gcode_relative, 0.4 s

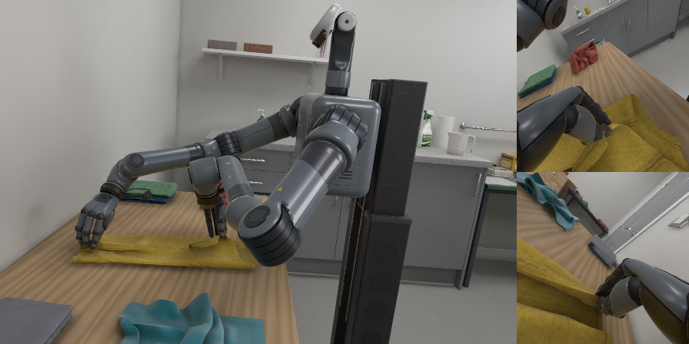R 662 92 823, 20 28 -94, 10 95 30, 0, tips 15 38 124, 24 50 125, 6 49 125, -13 48 121. L 329 4 844, -22 6 -97, -7 99 8, 0, tips 16 -39 124, 24 -52 125, 6 -51 125, -13 -48 121. Base. Camera 277 1073 1277, -4 -97 -22, -100 2 9

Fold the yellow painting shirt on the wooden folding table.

T1 G91 G1 X0.3 Y-2.0 Z-7.7 A1.4 B-0.3 C0.5 S0.2
T2 G91 G1 X0.2 Y-6.5 Z-18.2
